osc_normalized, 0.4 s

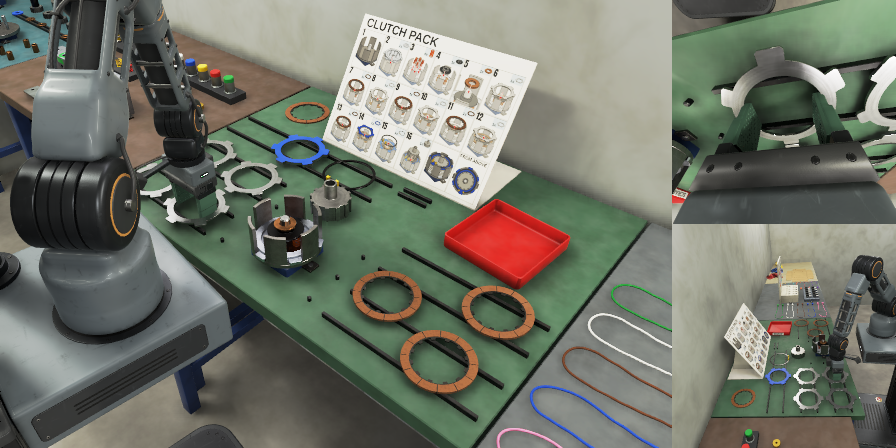R 318 263 25, 1 1 -100, -14 99 0, 65. Base. Camera -63 -631 703, 50 60 -62, 76 -64 -1

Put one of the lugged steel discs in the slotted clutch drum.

[0.095, -0.330, 0.326, 0.000, 0.000, 0.000, -0.51, 0.000, 0.000, 0.000]
